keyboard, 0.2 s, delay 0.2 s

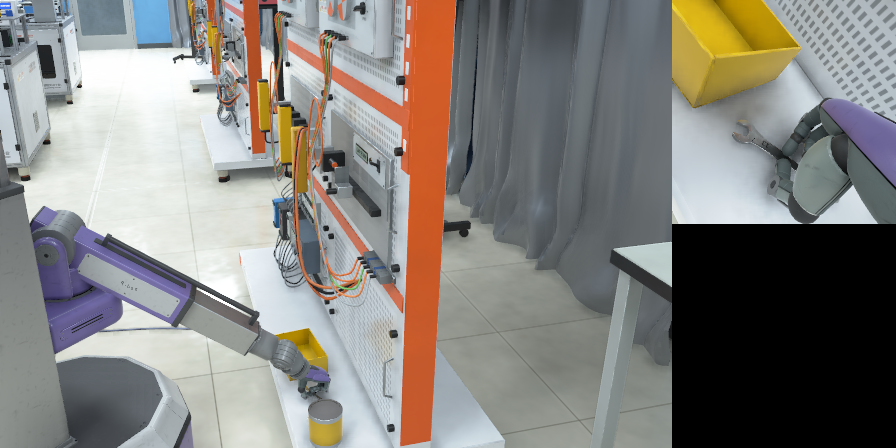R -75 1213 1654, 0 100 0, 77 0 64, 0, tips 18 37 104, 19 57 103, 6 33 79, -8 30 72, -17 30 63. Camera 1356, 0 37 93, 100 1 0

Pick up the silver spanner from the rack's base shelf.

> a2 r9 s1 thumb 0 2 -1 index 1 -1 -1 middle 0 0 -2
